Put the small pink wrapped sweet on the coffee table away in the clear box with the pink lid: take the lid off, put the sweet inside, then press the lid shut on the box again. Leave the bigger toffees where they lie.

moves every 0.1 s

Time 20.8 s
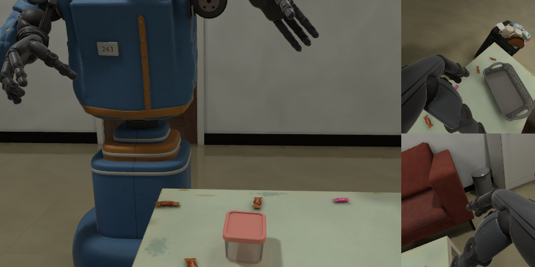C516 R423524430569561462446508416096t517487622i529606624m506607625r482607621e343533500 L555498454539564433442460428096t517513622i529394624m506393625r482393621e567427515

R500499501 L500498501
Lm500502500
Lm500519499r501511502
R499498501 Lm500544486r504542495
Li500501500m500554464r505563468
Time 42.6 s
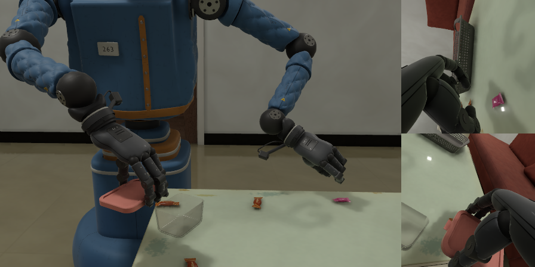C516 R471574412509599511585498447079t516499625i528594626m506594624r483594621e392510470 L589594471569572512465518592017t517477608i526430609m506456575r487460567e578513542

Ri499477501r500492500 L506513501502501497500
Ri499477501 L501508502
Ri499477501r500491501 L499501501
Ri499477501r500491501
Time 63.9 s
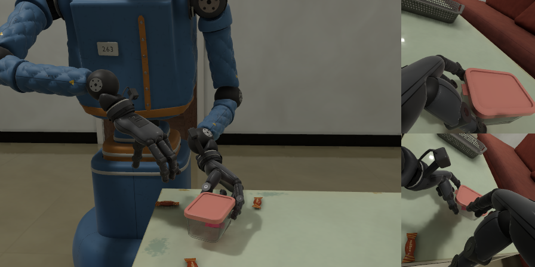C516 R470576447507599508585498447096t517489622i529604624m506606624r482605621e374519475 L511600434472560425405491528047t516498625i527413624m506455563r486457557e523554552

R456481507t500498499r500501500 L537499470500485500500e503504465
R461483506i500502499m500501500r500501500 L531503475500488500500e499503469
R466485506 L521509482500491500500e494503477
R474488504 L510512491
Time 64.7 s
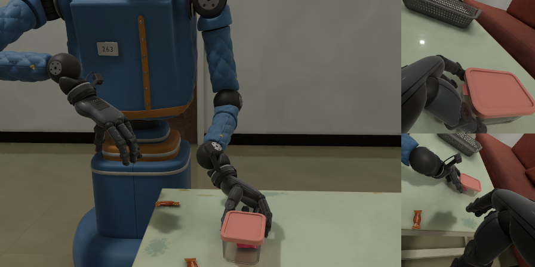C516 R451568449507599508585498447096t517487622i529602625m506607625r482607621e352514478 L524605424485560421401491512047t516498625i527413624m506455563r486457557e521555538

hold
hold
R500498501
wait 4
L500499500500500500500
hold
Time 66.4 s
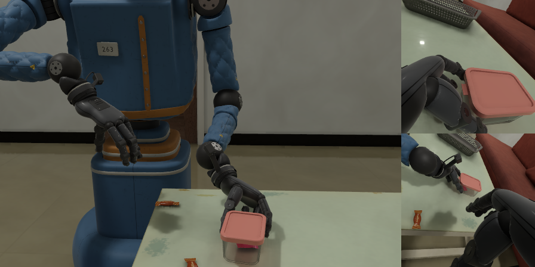C516 R451568449507599508585498447096t517487622i529602625m506607625r482607621e352514478 L524605424485560421401492513051t516500625i527411625m506455563r486457557e521555538

Lt500501500i500499500
L500499500t500501500i500499500
Lt500502500i500498500
Lt500502500
hold
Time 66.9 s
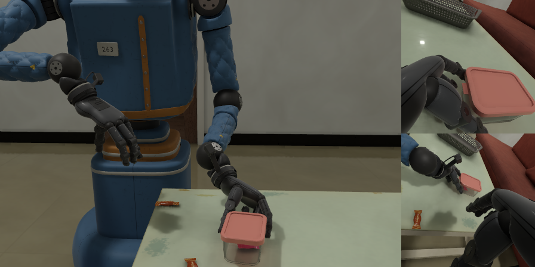C516 R451568449507599508585498447096t517487622i529602625m506607625r482607621e352514478 L524605424485560421401491512056t516504624i528408625m506455563r486457557e521555538

Lt501500500
L500498501
L501498506
L502497513
L503493520501500500500t500501500i501496501m500501504r500501503
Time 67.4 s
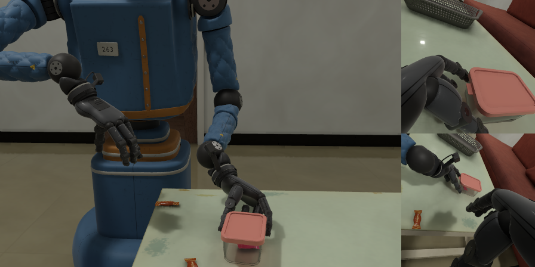C516 R451568449507599508585498447096t517487622i529602625m506607625r482607621e352514478 L524605426485560421401491512055t517503625i528408625m506455563r486457557e522555541

L504488526i501494500m500501506r500501505
L505480529t500501500m500500506r500502506e511494528
L505473529t500501499m500500506r500502506e513492528
L504471525i500499500m500500505e512492524
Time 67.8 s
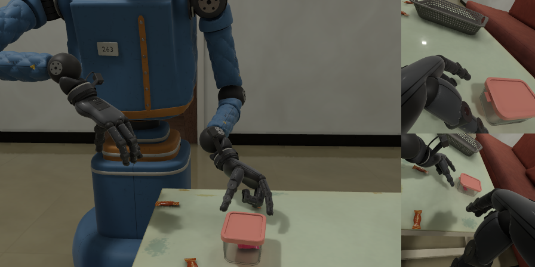C516 R451568449507599508585498447096t517487622i529602625m506607625r482607621e352514478 L526597438485561422401491512059t517505624i528402625m506456571r487459563e526553553

L503472520t500502500m500500504r500500503e510493519
L502478514r500500502e507495513
L501484509e504496507
L500491505e502498503
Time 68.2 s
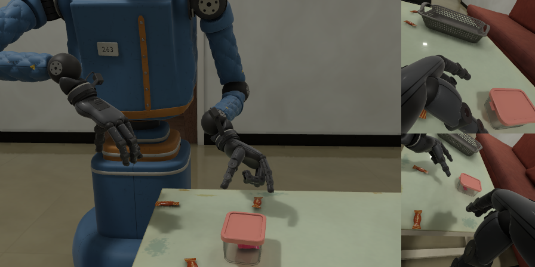C516 R451568449507599508585498447096t517487622i529603625m506607625r482607621e352514478 L527588445485561422401491512061t517506624i528401625m506456574r487460567e530550560

hold
hold
hold
hold
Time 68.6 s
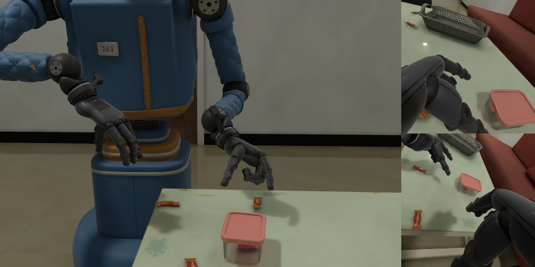C516 R451568449507599508585498447096t517487622i529603625m506607625r482607621e352514478 L527587445485561422401491512061t517506624i528401625m506456574r487460567e530550560

hold
hold
hold
hold
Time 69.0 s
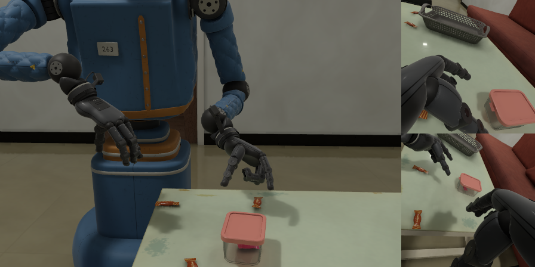C516 R451568449507599508585498447096t517487622i529603625m506607625r482607621e352514478 L527587445485560422401491512061t517506624i528401625m506456574r487460567e530550560

hold
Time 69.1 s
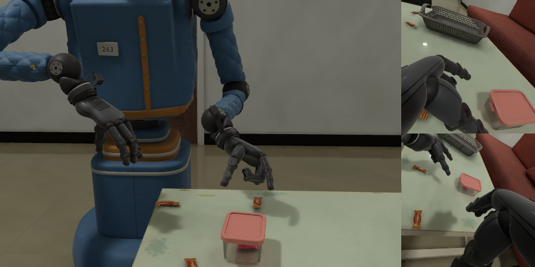C516 R451568449507599508585498447096t517487622i529603625m506607625r482607621e352514478 L527587445485560422401491512061t517506624i528401625m506456574r487460567e530550560

hold
hold
hold
hold
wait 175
done
